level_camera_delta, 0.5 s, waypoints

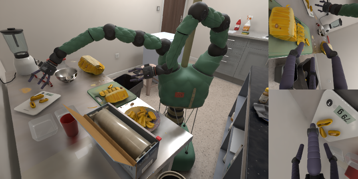R -606 458 791, -55 67 -51, 49 75 45, 76. L -13 444 894, -96 28 9, -28 -96 2, 61. Camera 1381, 1 53 85, 100 -2 0

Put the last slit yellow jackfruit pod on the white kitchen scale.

R537444532500500499526 L500500500
